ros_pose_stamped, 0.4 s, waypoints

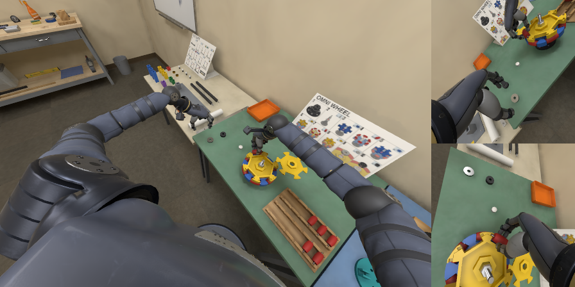R 549 39 929, -27 -19 -94, 79 52 -33, 18, tips 15 31 124, 24 64 125, 6 64 125, -10 43 56, -22 42 50. L 518 330 978, 0 -1 -100, -68 73 -1, 61, tips 15 -9 125, 24 -85 126, 6 -85 126, -10 -40 66, -21 -39 59. Base. Camera 114 35 1521, 51 28 -81, 47 -88 0
right_pose: {position: {x: 0.5488, y: 0.0387, z: 0.9294}, orientation: {x: -0.468, y: -0.868, z: 0.148, w: 0.076}}
right_gripper: {position: 0.0182}
right_thumb: {thumb_x: 0.0150, thumb_y: 0.0309, thumb_z: 0.1240}
right_index: {index_x: 0.0235, index_y: 0.0638, index_z: 0.1251}
right_middle: {middle_x: 0.0061, middle_y: 0.0644, middle_z: 0.1252}
right_ring: {ring_x: -0.0100, ring_y: 0.0430, ring_z: 0.0559}
right_little: {little_x: -0.0220, little_y: 0.0420, little_z: 0.0504}
left_pose: {position: {x: 0.5181, y: 0.3296, z: 0.9776}, orientation: {x: 0.365, y: -0.931, z: 0.005, w: 0.002}}
left_gripper: {position: 0.0607}
left_thumb: {thumb_x: 0.0154, thumb_y: -0.0089, thumb_z: 0.1246}
left_index: {index_x: 0.0237, index_y: -0.0845, index_z: 0.1256}
left_middle: {middle_x: 0.0061, middle_y: -0.0847, middle_z: 0.1257}
left_ring: {ring_x: -0.0098, ring_y: -0.0401, ring_z: 0.0656}
left_little: {little_x: -0.0211, little_y: -0.0392, little_z: 0.0593}
base: {forward: 0.0000, left: 0.0000, turn_left: 0.000}

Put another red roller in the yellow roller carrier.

right_pose: {position: {x: 0.5492, y: 0.0388, z: 0.9191}, orientation: {x: -0.468, y: -0.868, z: 0.144, w: 0.078}}
right_gripper: {position: 0.0040}
right_thumb: {thumb_x: 0.0160, thumb_y: 0.0439, thumb_z: 0.1209}
right_index: {index_x: 0.0227, index_y: 0.0576, index_z: 0.1232}
right_middle: {middle_x: 0.0059, middle_y: 0.0580, middle_z: 0.1229}
right_ring: {ring_x: -0.0101, ring_y: 0.0432, ring_z: 0.0558}
right_little: {little_x: -0.0214, little_y: 0.0416, little_z: 0.0507}
left_pose: {position: {x: 0.5181, y: 0.3293, z: 0.9778}, orientation: {x: 0.365, y: -0.931, z: 0.003, w: 0.003}}
left_gripper: {position: 0.0618}
left_thumb: {thumb_x: 0.0153, thumb_y: -0.0092, thumb_z: 0.1246}
left_index: {index_x: 0.0236, index_y: -0.0847, index_z: 0.1256}
left_middle: {middle_x: 0.0061, middle_y: -0.0848, middle_z: 0.1257}
left_ring: {ring_x: -0.0098, ring_y: -0.0400, ring_z: 0.0656}
left_little: {little_x: -0.0209, little_y: -0.0399, little_z: 0.0585}
